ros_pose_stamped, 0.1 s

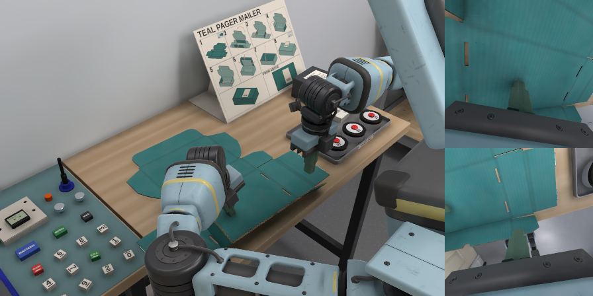R 433 -96 102, -1 -1 -100, -9 -100 1, 0. L 528 86 15, -3 -34 -94, -8 -94 34, 0. Base. Camera 1 658 824, 55 -56 -62, -71 -70 1
right_pose: {position: {x: 0.4329, y: -0.0964, z: 0.1022}, orientation: {x: 0.999, y: -0.045, z: -0.003, w: 0.007}}
right_gripper: {position: 0.0000}
left_pose: {position: {x: 0.5283, y: 0.0857, z: 0.0151}, orientation: {x: 0.984, y: -0.043, z: -0.006, w: 0.174}}
left_gripper: {position: 0.0000}
base: {forward: 0.0000, left: 0.0000, turn_left: 0.000}

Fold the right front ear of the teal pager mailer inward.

right_pose: {position: {x: 0.4100, y: -0.1003, z: 0.0971}, orientation: {x: 0.998, y: -0.045, z: 0.036, w: 0.007}}
left_pose: {position: {x: 0.5276, y: 0.0863, z: -0.0009}, orientation: {x: 0.984, y: -0.043, z: -0.009, w: 0.170}}
left_gripper: {position: 0.0002}
base: {forward: 0.0001, left: 0.0000, turn_left: 0.000}
